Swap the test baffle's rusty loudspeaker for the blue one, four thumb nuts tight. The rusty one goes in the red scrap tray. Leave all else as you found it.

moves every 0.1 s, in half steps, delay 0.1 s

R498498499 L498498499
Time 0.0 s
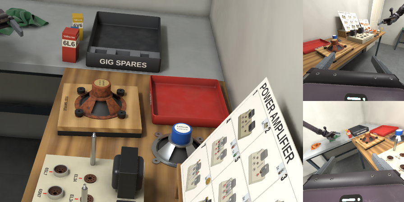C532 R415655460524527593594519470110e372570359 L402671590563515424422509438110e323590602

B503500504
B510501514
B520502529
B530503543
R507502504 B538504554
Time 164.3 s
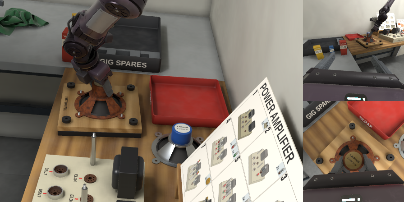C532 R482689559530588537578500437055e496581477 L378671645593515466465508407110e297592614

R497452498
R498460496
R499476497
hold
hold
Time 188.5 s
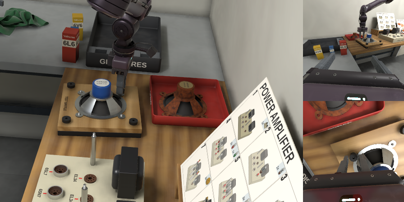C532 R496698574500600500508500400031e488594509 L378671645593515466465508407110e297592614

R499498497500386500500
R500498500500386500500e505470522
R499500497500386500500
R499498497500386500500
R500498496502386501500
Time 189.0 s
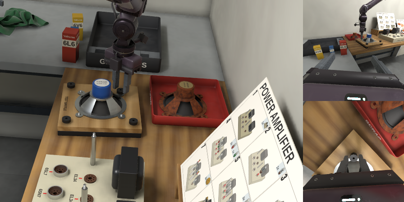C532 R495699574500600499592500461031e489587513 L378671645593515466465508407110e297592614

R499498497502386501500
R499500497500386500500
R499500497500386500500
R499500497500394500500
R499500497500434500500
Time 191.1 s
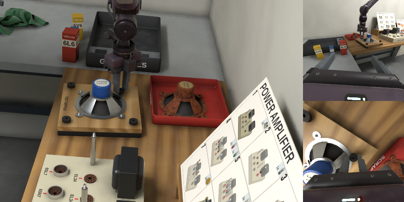C532 R495699574500600500587500549024e490582517 L378671645593515466465508407110e297592614

R499498497503614499500
R499498497502614501500
R499498497500616500500
R499498497500614500500
R499498497500614500500e492522495
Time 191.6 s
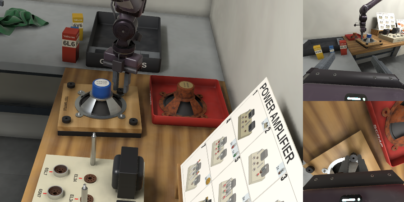C532 R495699574500600500584500446024e489589512 L378671645593515466465508407110e297592614

R499498497500614500500
R499498497500616500500
R499498497500614500500
R499498497500614500500
R499498497500614500500
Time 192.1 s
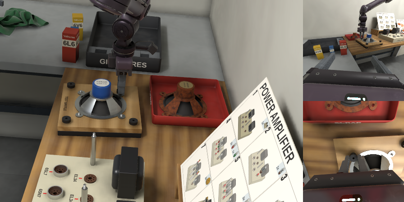C532 R495699574500600500490500400024e487596508 L378671645593515466465508407110e297592614

R499498497500614500500
R498498499500614500500
R498498499500614500500
R498498499500614500500
R499498497500616500500e487516501
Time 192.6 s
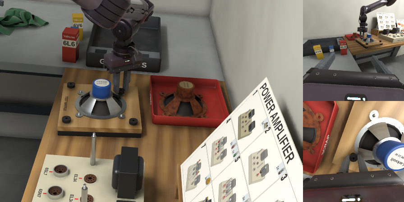C532 R495699574500600500407500462024e483603506 L378671645593515466465508407110e297592614

R499498497502616501500
R499498497502614501500
R499498497500614500500
R501498498500614500500
R501498498500614500500
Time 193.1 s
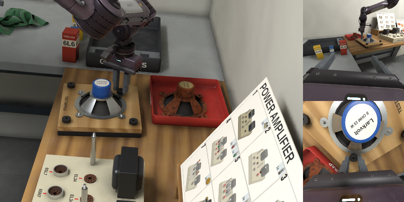C532 R495699574500600500424500565024e479608504 L378671645593515466465508407110e297592614

R501498498500606500500
R501498498501566498500
R501498498501524498500
hold
hold
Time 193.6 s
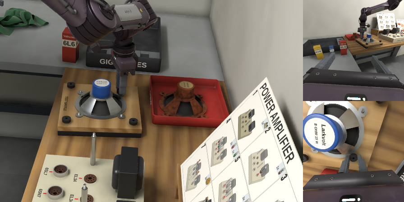C532 R495699574500600500466500594024e477611504 L378671645593515466465509407110e297592614

R501498498500500500510
R501498498500500500507
hold
hold
hold
R498500496
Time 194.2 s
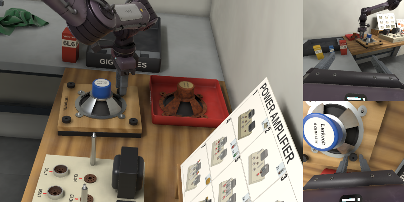C532 R496699575500600500466500594033e477611504 L378671645593515466465508407110e297592614

R498498496500492500500
R498496496500450500500
R499494497502408501500
R502496497500390500500
R500498496500386500500e520472510
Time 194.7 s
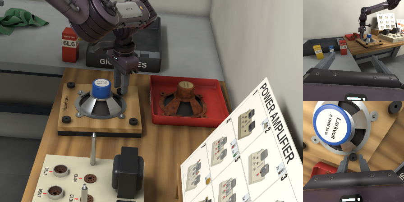C532 R495698574500600500427500569031e479608504 L378671645593515466465508407110e297592614

R499500497500386500500
R499498497500386500500
R499498497500386500500
R499498497502386501500
R499498497502386501500
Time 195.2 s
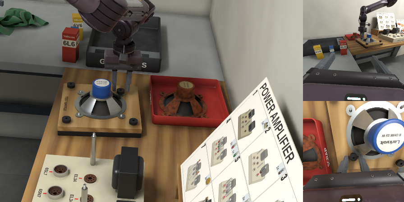C532 R495698574500600500406500467031e484602506 L378671645593515466465508407110e297592614

R500498496500384500500
R501498498501384498500
R499498497500386500500
R499498497500386500500
R498498499502386501500e510472518
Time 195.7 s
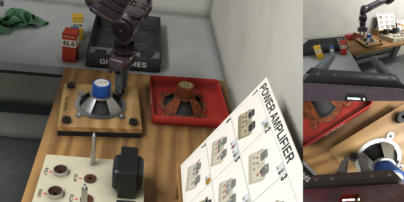C532 R495698574500600500486500401031e487596508 L378671645593515466465508407110e297592614

R499500497500386500500
R499498497501386498500
R499498497500386500500
R500498496500386500500
R499498497502386501500
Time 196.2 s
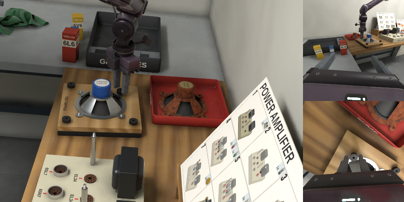C532 R495698574500600500581500442031e489588512 L378671645593515466465508407110e297592614

R499498497500386500500
R501500498500386500500
R499500497500386500500
R499500497500386500500
R499500497500394500500
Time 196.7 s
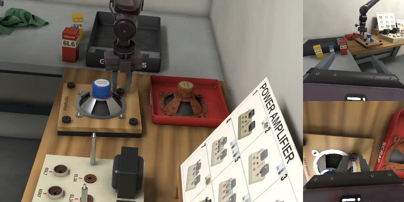C532 R495699574500600500589500545031e490581517 L378671645593515466465508407110e297592614

R500500496500434500500
R500498496502476501500
hold
hold
R499500497500502500486
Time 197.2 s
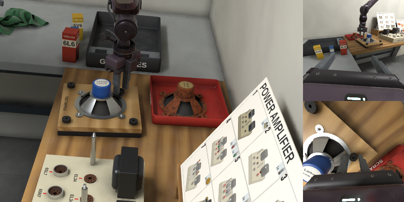C532 R496699574500600500564500577031e490579518 L378671645593515466465508407110e297592614

hold
R498500499
hold
hold
hold
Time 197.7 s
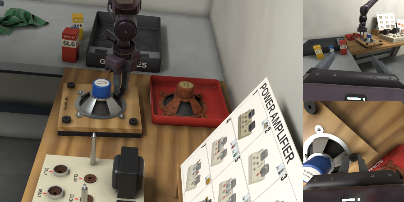C532 R495699574500600500564500576024e490580518 L378671645593515466465508407110e297592614

hold
R499500497500500500492
R499500497500508500500
R499500497501548498500
R499500497501592498500
R499500497500610500500
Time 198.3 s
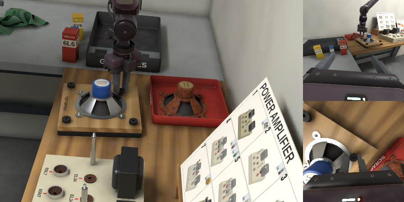C532 R495699574500600500587500549024e490582516 L378671645593515466465508407110e297592614

R499500497500614500500
R499500497500614500500
R499500497502614501500e495522490
R499500497501614498500
R499500497500616500500
